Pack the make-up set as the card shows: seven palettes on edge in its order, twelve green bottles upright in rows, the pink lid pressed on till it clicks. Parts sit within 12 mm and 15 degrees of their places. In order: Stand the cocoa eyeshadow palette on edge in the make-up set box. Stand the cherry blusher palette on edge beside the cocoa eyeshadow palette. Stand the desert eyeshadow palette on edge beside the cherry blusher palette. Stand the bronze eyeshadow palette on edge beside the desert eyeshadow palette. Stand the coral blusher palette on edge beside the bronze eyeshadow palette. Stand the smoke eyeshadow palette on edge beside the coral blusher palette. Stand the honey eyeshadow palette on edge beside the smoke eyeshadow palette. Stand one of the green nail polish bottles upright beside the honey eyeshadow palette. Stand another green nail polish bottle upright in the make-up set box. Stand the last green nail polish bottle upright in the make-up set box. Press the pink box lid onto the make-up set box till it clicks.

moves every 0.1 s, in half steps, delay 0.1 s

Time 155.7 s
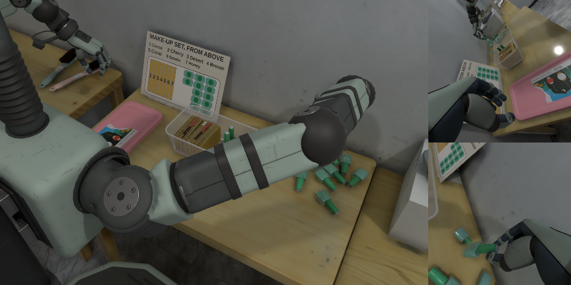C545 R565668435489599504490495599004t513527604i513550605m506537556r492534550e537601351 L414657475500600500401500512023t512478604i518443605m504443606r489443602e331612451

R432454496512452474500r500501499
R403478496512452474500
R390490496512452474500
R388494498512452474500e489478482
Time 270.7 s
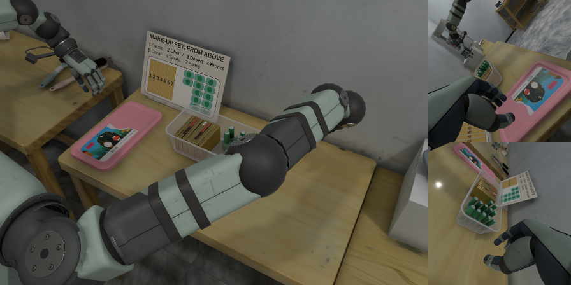C545 R547664408500600500444500583013t513521605i513557606m505537562r492534555e514603338 L410667465509599494414510550023t512478604i518443605m504443606r489443602e333605442

Lt500502501i499496501m500503498
Lt500512502i498486502m500513489r501507496
Lt500523501i497475501m501520474r502522480
Lt500528499i496474498m501515468r502522466
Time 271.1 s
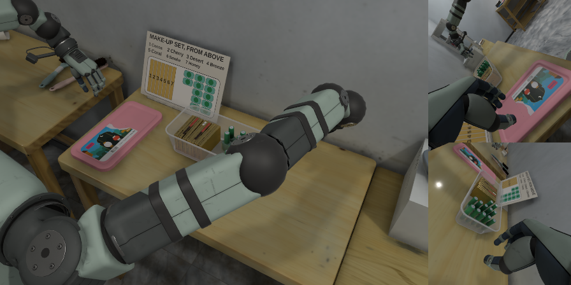C545 R547664408500600500444500583013t513521605i513557606m505537562r492534555e514603338 L410667465509599494414510550029t512485606i516434607m504452599r490448600e333605442

Lt501522497i497482496m501507473r502514461
Lm501501482r501504475
Lr500499488
Lm500500495r500499495
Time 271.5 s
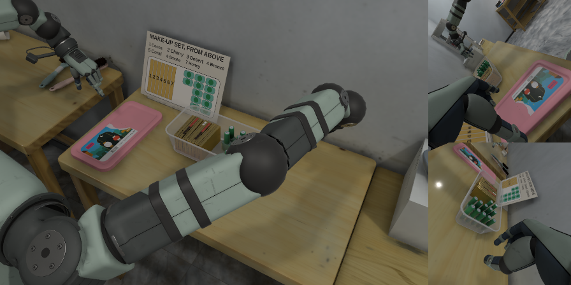C545 R547664408500600500444500583013t513521605i513557606m505537562r492534555e514603338 L410667465509599494414510550058t513510604i513414605m505463565r492467559e333605442

L499502496t500499500i500501500
L505534491t500495501i500505499
L508570486501498498500t500492501i500507495
R496500499 L508578488t500491497i500509490
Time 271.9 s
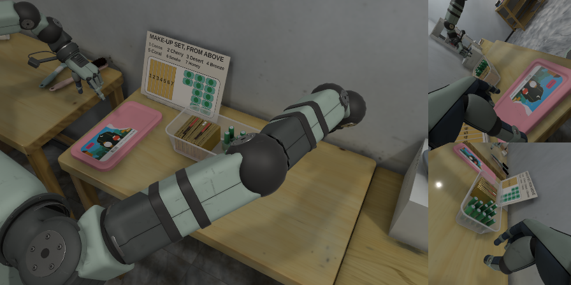C545 R547664408500600500444500583013t513521605i513557606m505537562r492534555e514603338 L411672464509599494414510550054t513507604i513419606m505463562r492466556e333606442

L502570492t500490492i500509487
L502562494t500490488i500509490
L501554498t500489489i500509495
L499532498t500489493i501509499
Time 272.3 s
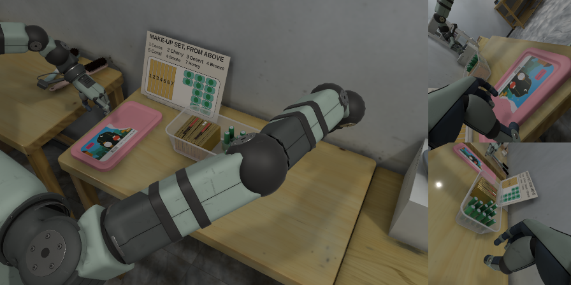C545 R546664408500600500444500583013t513521605i513557606m505537562r492534555e514602338 L412687462509599494414511550034t513494595i513432592m505463562r492466556e335612444

Lt501489497i501505500
L499500498t501493499i501505500
Lt500497500
hold
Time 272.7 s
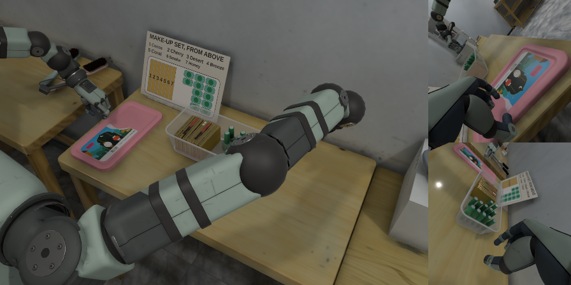C545 R546664408500600500444500583013t513521605i513557606m505537562r492534555e514602338 L412690462509599495414511550019t514483591i514439592m505463562r492466556e335614445

R498498499
Lt501498500
L499496498t500500499i500502499
Lt501495498i501507498m500500498r500500498
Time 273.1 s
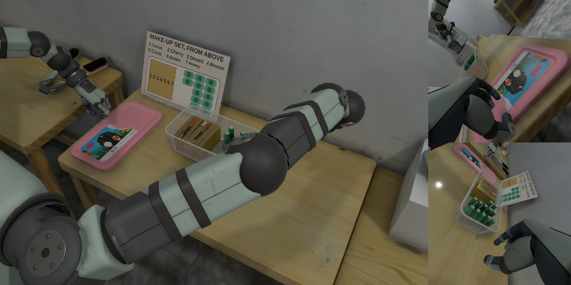C545 R546664408500600500444500583013t513521605i513557606m505537562r492534555e514602338 L412690462509599495414511550017t514482591i514441592m505463562r492466556e335614445

Lt500499500i499500500m500501500r500501500
Li499498501
Lm500500501r500500501
L498506499
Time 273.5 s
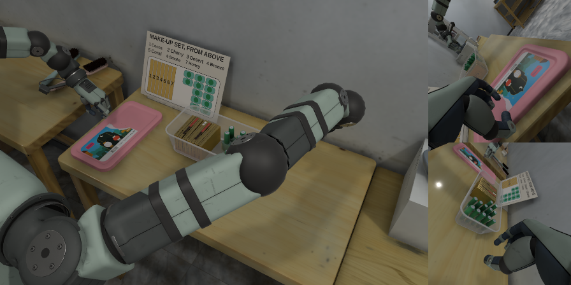C545 R546664408500600500444500583013t513521605i513557606m505537562r492534555e514602338 L412690462510599495414511550014t514480591i514442592m505464562r492467555e335614445

L499522502
L499532502
L498532499501500502500
L500526500
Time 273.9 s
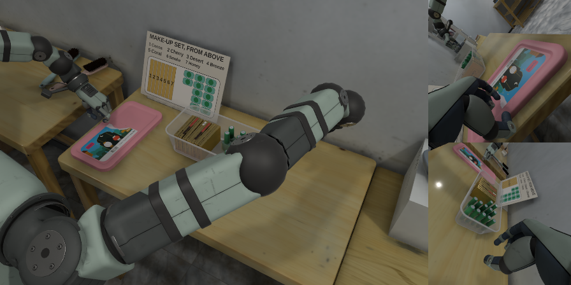C545 R546664408500600500444500583013t513521605i513557606m505537562r492534555e514602338 L412695463509599495414511550015t514480591i514441592m505463562r492466556e336615445

L498524499
L499516498
L499508498
hold
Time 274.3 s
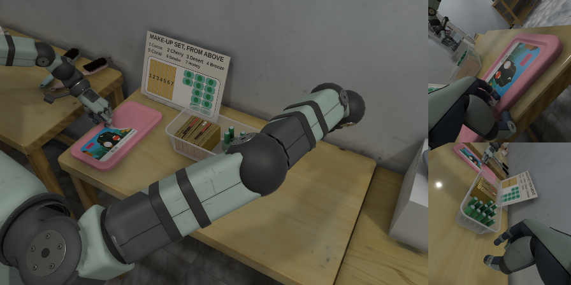C545 R546664408500600500444500583013t513521605i513557606m505537562r492534555e514602338 L412699463509600495414510550015t514480591i514442591m505463562r492466556e338617446

hold
L483502507496500493500
L471504514492500485500
L473506513487500479500
L481506507484500476500
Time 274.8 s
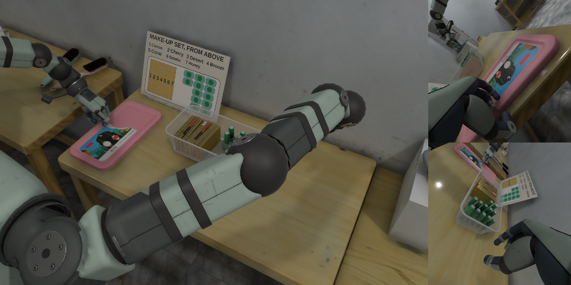C545 R547664408500600500444500583013t513521605i513557606m505537562r492534555e514602338 L409699465514599492415516549016t514480591i514441591m505463562r492466556e336619445

L486506506485500475500
L488506505485500473500
L488506505485500473500
L486506504485500475500i500501500
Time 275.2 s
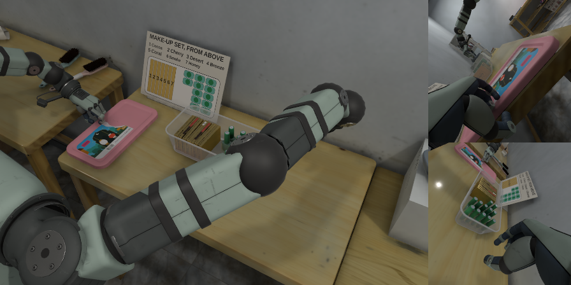C545 R546664408500600500444500583013t513521605i513557606m505537562r492534555e514602338 L407700466533593481420538546016t514480591i514440592m505463562r492466556e333625444

L491504502485500473500
L494500500485500475500
L496498499490500484500i500501500
hold
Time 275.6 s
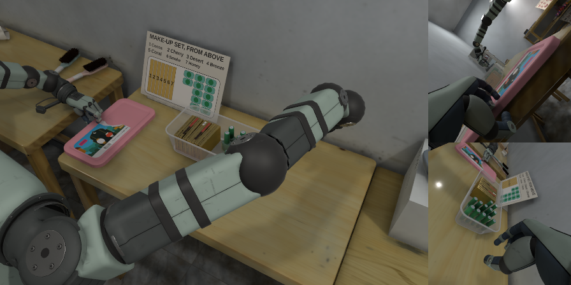C545 R546664408500600500444500583013t513521605i513557606m505537562r492534555e514602338 L406701466550582471429557541016t514481591i514441592m505463562r492466556e332635443

hold
hold
Lt500498500i500502500
Lt501495500i501505500
hold
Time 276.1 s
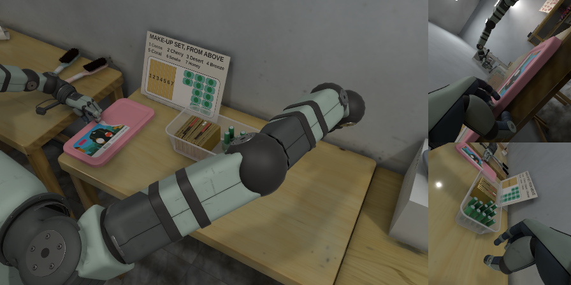C545 R546664408500600500444500583013t513521605i513557606m505537562r492534555e514602338 L406701466551580470430560540014t514480591i514442592m505463562r492466556e332636443

Li500500499
Lt500498500i500499500
Lt499500499i500503499
Lt500498498i501507498m500500498r500500498
Lt500497498i501508498m500500497
Lt500498499i501505499r500500497
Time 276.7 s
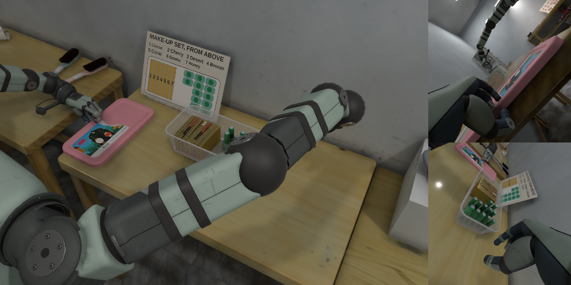C545 R546664408500600500444500583013t513521605i513557606m505537562r492534555e514602338 L406700466552580470431560540009t514476590i515446591m505463561r492466555e332636443

Lt500497499m500500498
hold
L499498498
L499490498
L499476498501498498500
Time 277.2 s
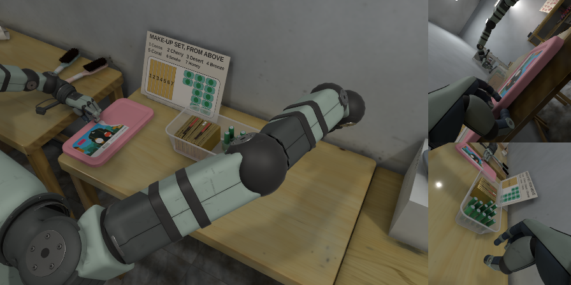C545 R546664408500600500444500583013t513521605i513557606m505537562r492534555e514602338 L406700466551580470430560540009t514476590i515446591m505463559r492466552e332636443

L506458493501494498500
L514446489500492500500t501496499i501506498r500499499
L519438487500488500500
L521436485500486500500t500495499i501507497m500500499r500499499e467486484
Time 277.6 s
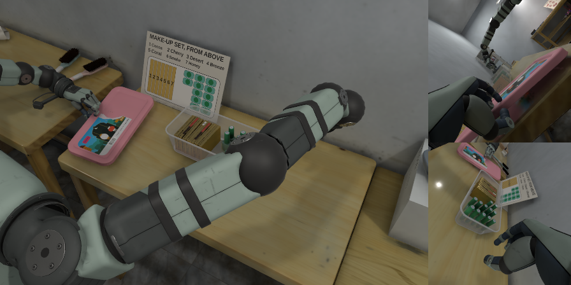C545 R546664408500600500444500583013t513521605i513557606m505537562r492534555e514602338 L408691465553580472429560537008t515475590i515447592m505463559r492466552e327632442

L522434484501484498500t500494498i501508496m500500498r500500499e465490483
L522436482500484500500t500493498i501509495r500500498
L531436480500480500500t500492498m500500498
L540440477501476498500t500492497i502510494
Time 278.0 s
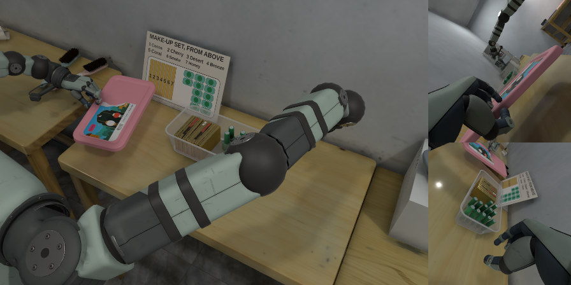C545 R546664408500600500444500583013t513521605i513557606m505537562r492534555e514603338 L413677462556580479425560528007t515475590i515447592m505463557r492465550e320628437

L553452470501472498500
L562468462498468499500t500491496i502512493m500499499r500499499
L569480458501464498500
L571490457501464498500t500490496i503513493m500499498r500499498
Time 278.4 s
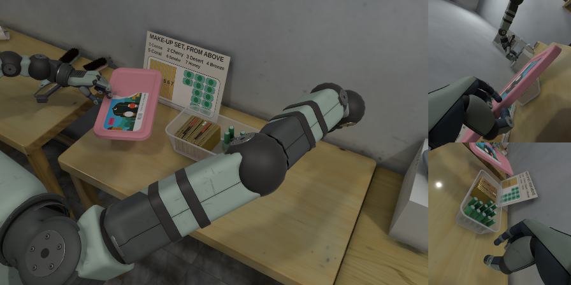C545 R546664408500600500444500583013t513521605i513557606m505537562r492534555e514603338 L425669456559580492420560510007t515475590i515447592m505463555r492465549e316626435

L573496457501464498500
L573496459501464498500t500489496i503514492
L573496459500462500500
L571496457500462500500e582518539
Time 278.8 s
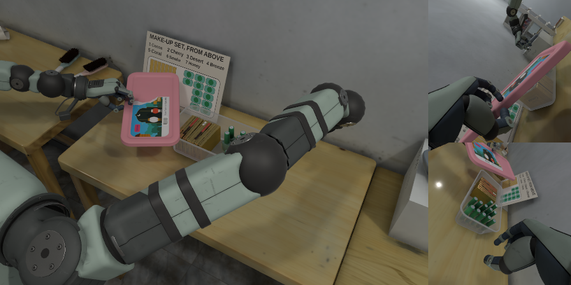C545 R546664408500600500444500583013t513521605i513557606m505537562r492534555e514603338 L442668448560580509421560489007t515475590i518448593m505462554r492464548e323627439

L571498459500464500500e593524538
L570500461500464500500
L568500460501464498500
L568498462502464499500
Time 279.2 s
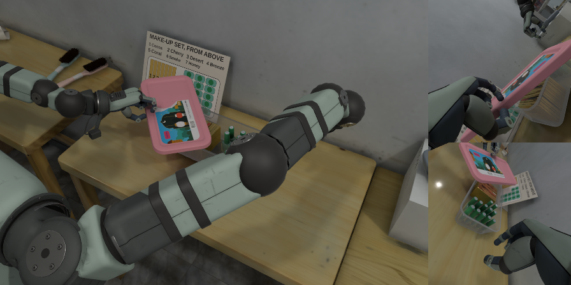C545 R546664408500600500444500583013t513521605i513557606m505537562r492534555e514603338 L457668439555580524427560468007t514475590i518448593m505462554r492464547e342631447

L565500465502464501500
L563500465500466500500t502489495m500500499r500500499
L558502465500466500500
L558502465500466500500
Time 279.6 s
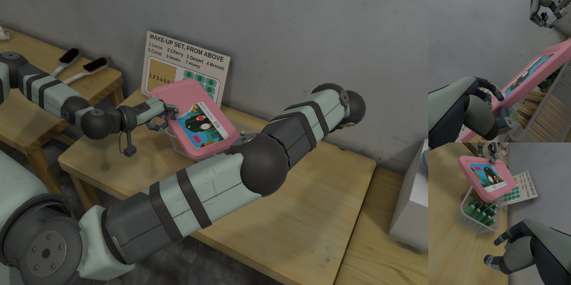C545 R547664408500600500444500583013t513521605i513557606m505537562r492534555e514602338 L472668432547580537437560450007t514475590i518448593m505462553r492464547e370637448

L560502466501468498500
L560502466502468499500
L560500468502468501500
L555502469500470500500t503489496i499514491
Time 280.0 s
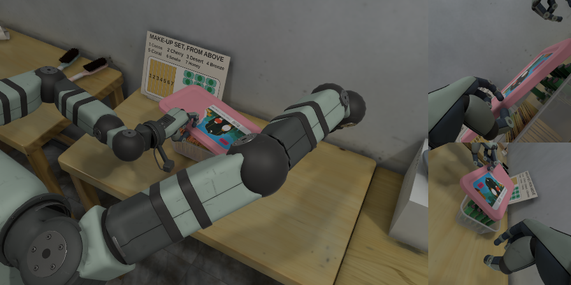C545 R547664408500600500444500583013t513521605i513557606m505537562r492534555e514602338 L485669425536580548452560437007t514475590i518448593m505462553r492464547e395642439

L532502478500482500500
L509498492
hold
L495498503501500498500
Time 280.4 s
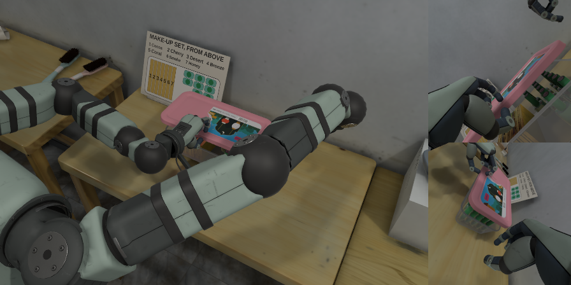C545 R547664408500600500444500583013t513521605i513557606m505537562r492534555e514602338 L491669422530580552459560431007t516475590i517448593m505462553r492464547e408644430

hold
hold
L503498505488500507500
L509498513477500514500
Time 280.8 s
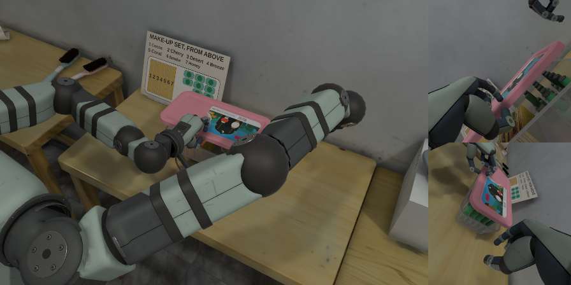C545 R547664408500600500444500583013t513521605i513557606m505537562r492534555e514602338 L491669422530580551459559431007t516475590i517448593m505462553r492464547e407644431

L509502519472500517500
L507506517472500517500
L504516514482500511500
L500522506492500506500
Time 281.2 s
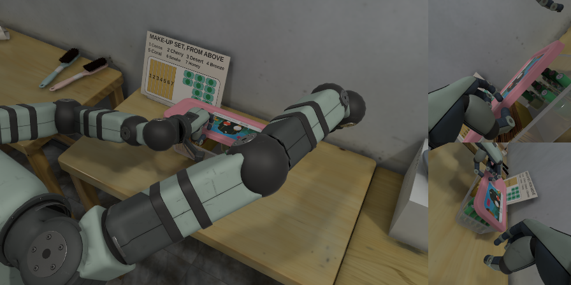C545 R547664408500600500444500583013t513521605i513557606m505537562r492534555e514602338 L493671425519592533453538421007t516475590i517448593m505462553r492464547e406656426

L496522499498500501500
L493520496
L491510489502500499500
L488502484
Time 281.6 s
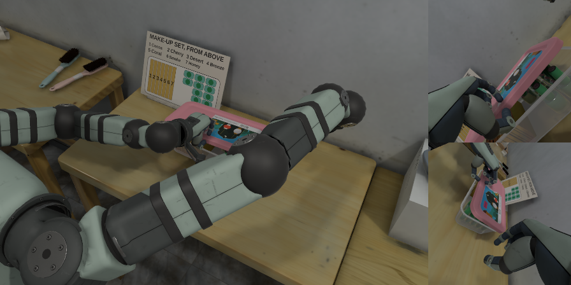C545 R547664408500600500444500583013t513521605i513557606m505537562r492534555e514602338 L493676425518593532452536420008t516476592i517449591m505462553r492464547e405659424

L489496482502500499500t501487494i501511493
L488496484
L491498489501500498500
Li498512492
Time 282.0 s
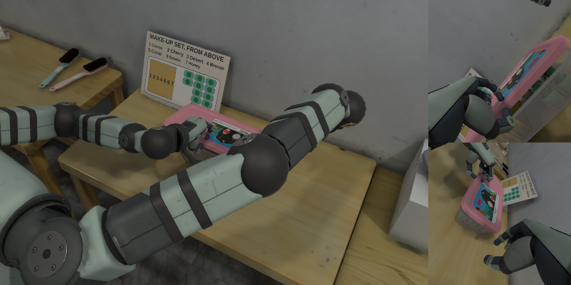C545 R547664408500600500444500583013t513521605i513557606m505537562r492534555e514602338 L491676422519593533453538420008t517476592i520449592m505462553r492464547e405658425

hold
hold
hold
hold
L494496498
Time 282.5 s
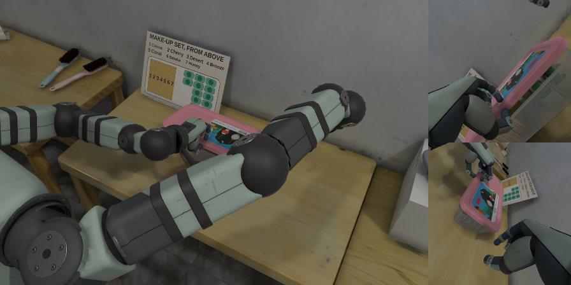C545 R547664408500600500444500583013t513521605i513557606m505537562r492534555e514602338 L491676421519592533452538421007t515475591i517449592m505462553r492464547e405658425

hold
hold
hold
R466500515 L496506499508500494500
R438502532 L497516497516500490500
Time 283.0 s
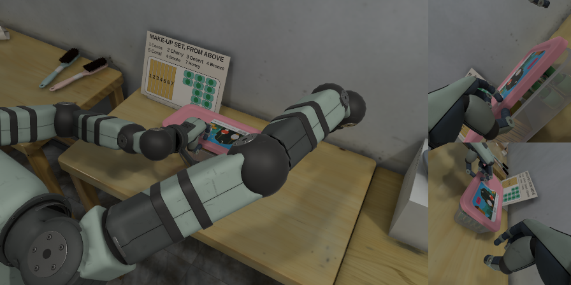C545 R547664408500600500444500583013t513521605i513557606m505537562r492534555e514602338 L491675421519592533452538421007t515475591i517449592m505462553r492464547e405658425

R428502539 L495518496518500489500
R430504539 L494518498518500489500
R430506537 L498514499515500492500
R430504537 L500508500510500495500
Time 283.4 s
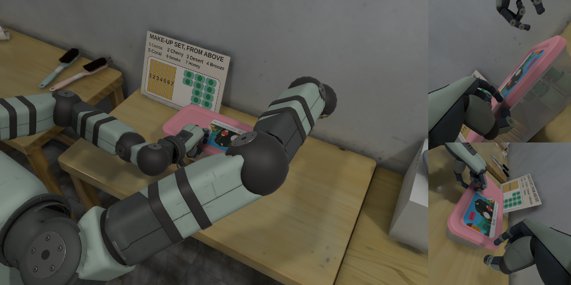C545 R533665416500600500444500583013t513521605i513557606m505537562r492534555e513600337 L491679421526586544456551427007t516475591i517449592m505462553r492464547e406651429

R428504539499500502500 L501504498
R428504539 L501502496
R430504539 L501502498
R435502537e491510529 L498502499
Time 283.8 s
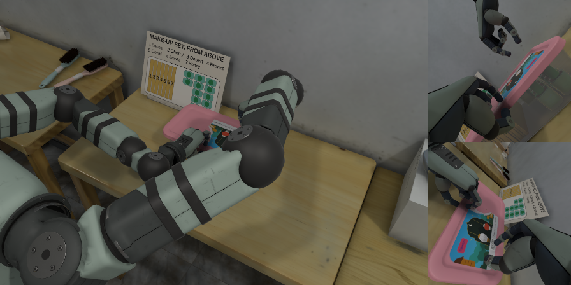C545 R518667424499600500444500583013t513521605i513557606m505537562r492534555e512600340 L491681421528583548457556429007t516475591i517449592m505462553r492464547e407649429

R458502521 L496502501
hold
R498498499
hold
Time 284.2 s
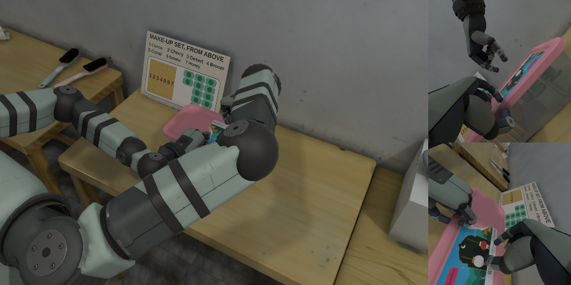C545 R509667429499600500444500583013t513521605i513557606m505537562r492534555e511601344 L491681421528583548457556429007t516475591i517449592m505462553r492464547e407649429

hold
hold
R496498499
R496496499
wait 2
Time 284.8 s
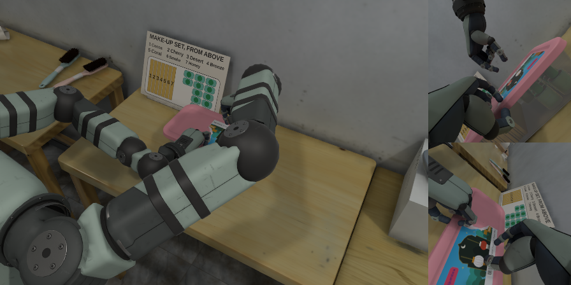C545 R509667429499600500444499583013t513521605i513557606m505537562r492534555e511601344 L491681421528583548457556429007t516475591i517449592m505462553r492464547e407649429

hold
R479518513
R464538523499500498500
R470544518
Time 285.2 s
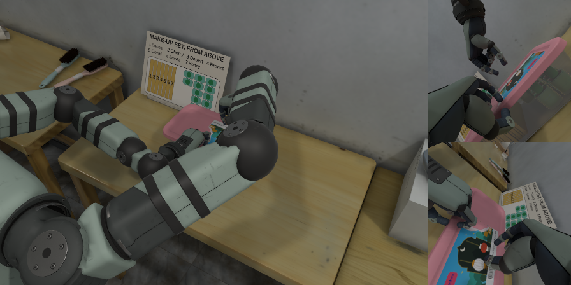C545 R506670431499600500444500583013t513521605i513557606m505537562r492534555e511602345 L491681421528583548457556429007t516475591i517449592m505462553r492464547e407649429

R485538508
R494530500
R496520499
R498518499
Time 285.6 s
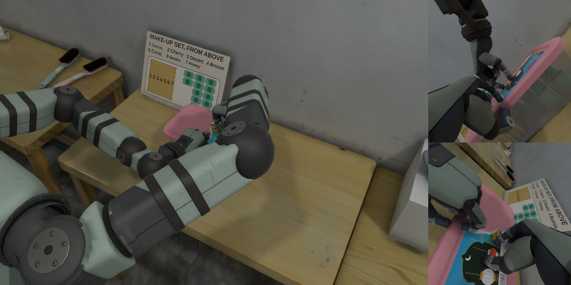C545 R504677433500600500444500583013t513521605i513556606m505537562r492534555e510605348 L491681421528583548457556429007t516475591i517449592m505462553r492464547e407649429

R501522498i499501500
R501524496
Ri499503500
hold
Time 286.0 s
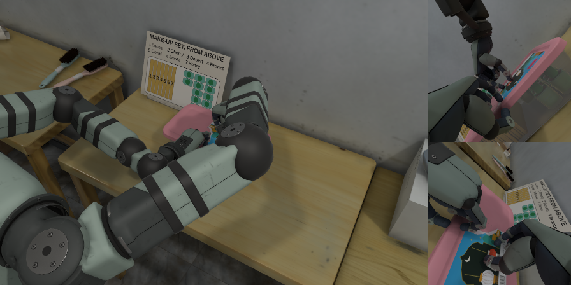C545 R503677433500600501444499583012t513521604i513555605m505537562r492534555e510606348 L491681421528583548457556429007t516475591i517449592m505462553r492464547e407649429

Ri499504500
Rt499501500
hold
R499518496t499501500i499502500
R499500496t500506499i501496500m500500499r500500499
R501480496t501511497i502490498m500500497r500500497
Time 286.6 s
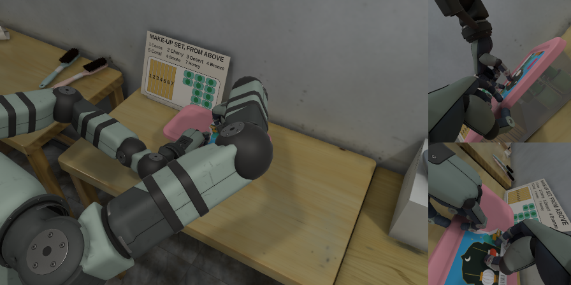C545 R504678433500600500444500583012t513522604i513557604m505537562r492534555e510606348 L491681421528583548457556429007t516475591i517449592m505462553r492464547e407649429

R504460495t501513497i502487497 Lt503487494i501512493
R509450490t500495501i499504501m500500501r500500501
R520454483 L498494499
R529458480 L500492500
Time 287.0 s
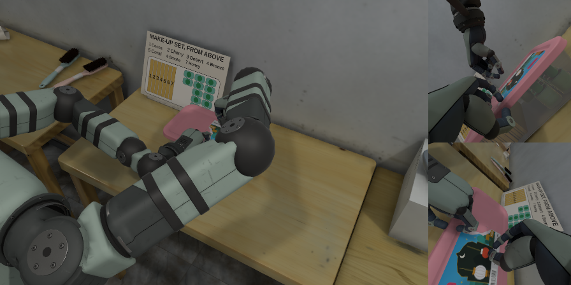C545 R506670432500600499444500583002t513529603i514551604m506537561r492534554e510602346 L491681421528583548457555429007t517475591i518449592m505462553r492464547e407649429

R534460477
R532464478
R519476487
R504492495500500500500
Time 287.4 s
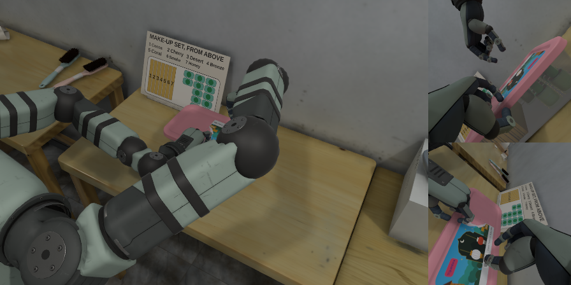C545 R513662427500600500444500583012t513522604i513557605m506537562r492534555e510598342 L491681421528583548457555429007t517476591i518449592m505462553r492464547e407649429

R496498499
hold
L497496497
hold
R504496493 Lt501493497i500507496
R519490485 L496498499t500500499i500501500
R532486478 L497498497t500501500i500499500
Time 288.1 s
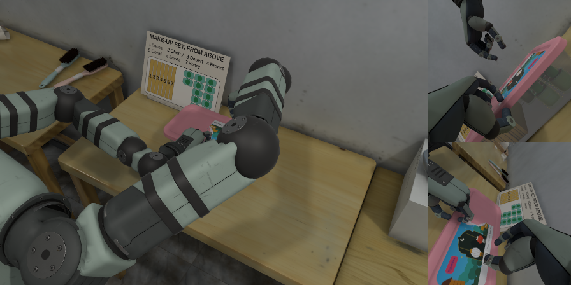C545 R514662427500600500444500583012t513522604i513557605m506537562r492534555e510597342 L491681421528583548457555429007t517476591i518449592m505462553r492464547e407649429

R534484477 L497496497
R534486477 L493490494t500501500i500498500
R532486476 L491478489t500501499i500498500
R532484476 L483466487t499505500i499494500m500500501r500501501
